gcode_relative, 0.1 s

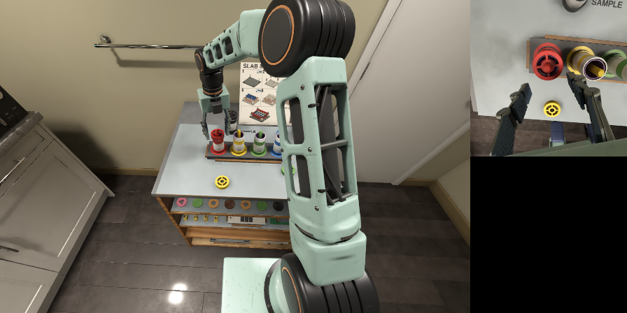R 550 217 166, 1 0 -100, 32 -95 0, 68. Base. Camera -3 136 685, 64 1 -77, 2 -100 0

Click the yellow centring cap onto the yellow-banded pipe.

G91 G1 X-21.1 Y-3.2 Z-8.3 A0.0 B0.3 C0.5 S74.3
